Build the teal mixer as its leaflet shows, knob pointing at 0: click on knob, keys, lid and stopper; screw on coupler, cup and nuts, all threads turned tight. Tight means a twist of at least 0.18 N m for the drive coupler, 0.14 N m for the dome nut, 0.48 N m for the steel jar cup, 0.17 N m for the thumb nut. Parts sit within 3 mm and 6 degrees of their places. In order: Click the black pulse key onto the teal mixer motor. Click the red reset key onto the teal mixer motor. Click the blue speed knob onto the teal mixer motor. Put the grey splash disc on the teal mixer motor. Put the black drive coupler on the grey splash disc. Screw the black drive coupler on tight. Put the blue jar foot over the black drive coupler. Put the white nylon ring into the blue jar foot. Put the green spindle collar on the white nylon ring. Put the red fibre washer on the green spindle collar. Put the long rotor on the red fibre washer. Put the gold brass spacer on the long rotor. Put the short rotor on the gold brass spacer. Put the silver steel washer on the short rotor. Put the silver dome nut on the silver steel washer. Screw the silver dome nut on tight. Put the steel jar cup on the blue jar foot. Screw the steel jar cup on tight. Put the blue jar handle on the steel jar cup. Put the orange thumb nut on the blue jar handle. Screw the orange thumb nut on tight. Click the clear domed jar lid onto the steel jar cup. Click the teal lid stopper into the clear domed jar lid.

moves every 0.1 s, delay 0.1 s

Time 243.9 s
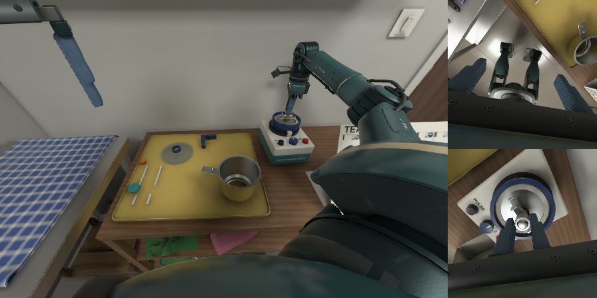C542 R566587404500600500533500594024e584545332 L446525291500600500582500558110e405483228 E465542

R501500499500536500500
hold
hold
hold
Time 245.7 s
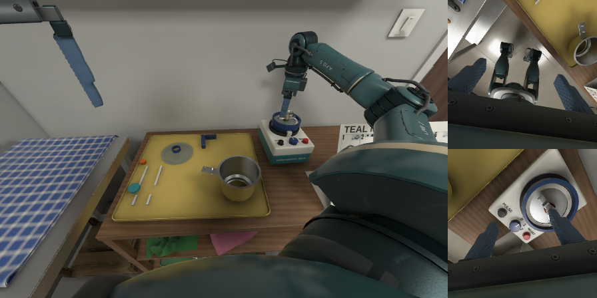C542 R553580388500600501525499597084e593544325 L446525291500600500582500558110e405483228 E465542

R465508459499465500500
R465508459499466500500
R466509460499466500500
R466509460499466500500
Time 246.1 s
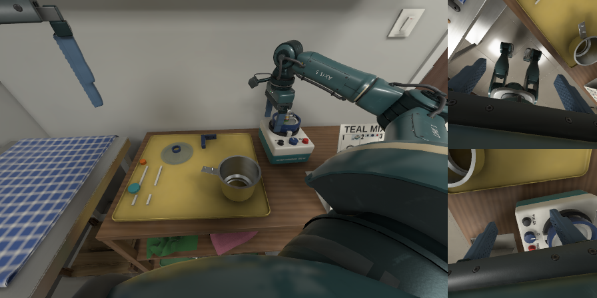C542 R538584370500600501473499596084e596544323 L446525291500600500582500558110e405483228 E465542

R465509460500466500500
R465509460500466500500e491502508
R466511460499466500500
R468513461499467500500
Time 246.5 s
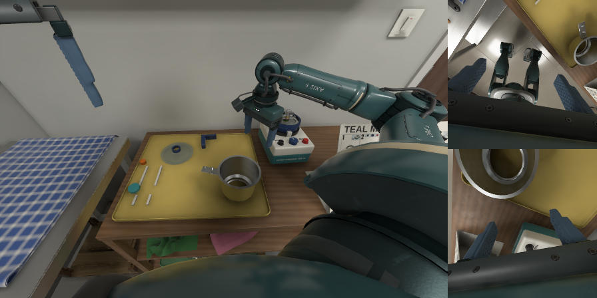C542 R523587352500600501428500570084e592545326 L446525291500600500582500558110e405483228 E465542

R471520466499468500500
R477525474500472500500
R487524485500482500500
R495519495500492500500
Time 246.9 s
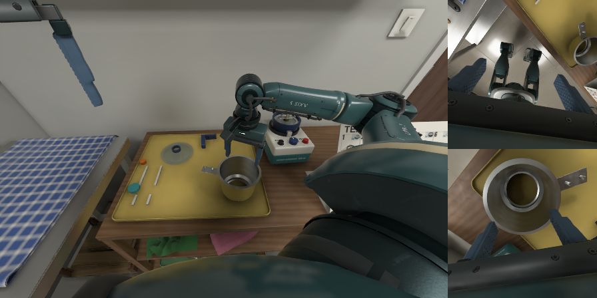C542 R512595339501600500406500535084e586549330 L446524291500600500582500558110e406483228 E465542

R500511500
hold
hold
hold
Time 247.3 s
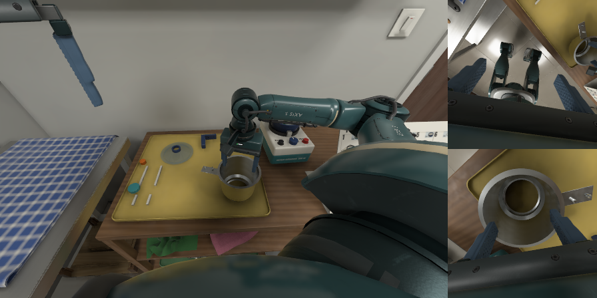C542 R511601338501600500404500528084e586551330 L446524291500600500582500558110e405483228 E465542

R501511500500497500500
R501524500499494501500
R501531500499493501500
R500532501500493500500
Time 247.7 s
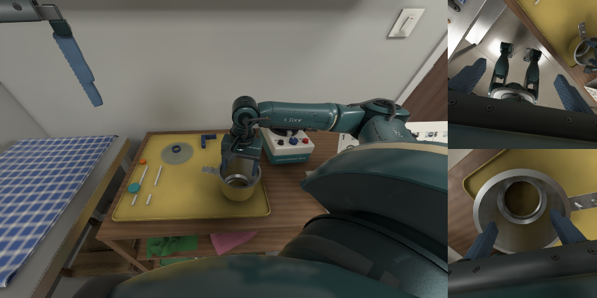C542 R511607338500600499402500522084e586552330 L446524291500600500582500558110e405483228 E465542

R500526500500494500500
R500517500500496500526
R500509500
hold
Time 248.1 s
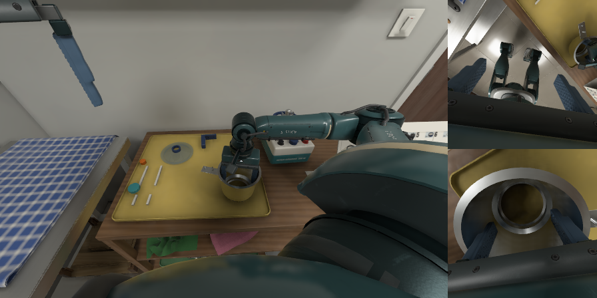C542 R511617338500600499401500514090e586555329 L446524291500600500582500558110e405483228 E465542

R500502500
R500502500500500500500
hold
hold
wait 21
